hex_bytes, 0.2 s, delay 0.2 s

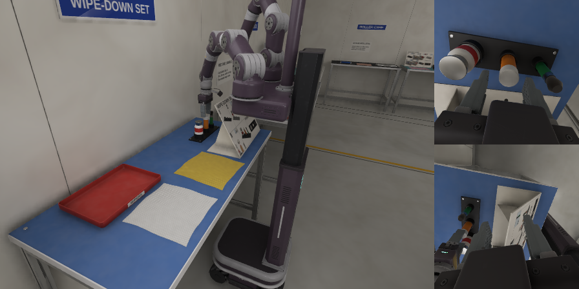R 148 298 1521, 2 100 1, 100 -2 -6, 53. L -59 477 1403, 0 100 1, 43 -1 90, 56. Base. Camera 608, 1 44 90, 100 -2 0

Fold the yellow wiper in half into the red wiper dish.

6E16227C97F78068E76FB72F5F673E7FD80EAEE680800800800
